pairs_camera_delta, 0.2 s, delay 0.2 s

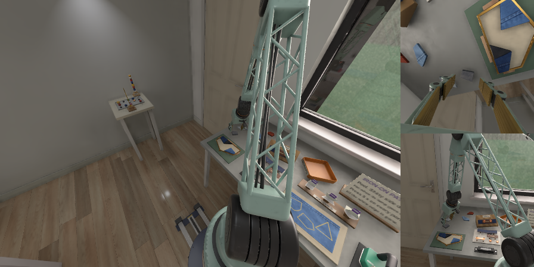R 297 -41 1094, 8 39 92, -99 10 5, 79. Base. Camera 808, 0 -73 -68

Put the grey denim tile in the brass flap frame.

position x=+2 y=-1 z=+6 rotation rx=-3.5 ry=-0.7 rz=+0.7 grip=-8 | base forward=+0 left=+0 turn_left=+0.0
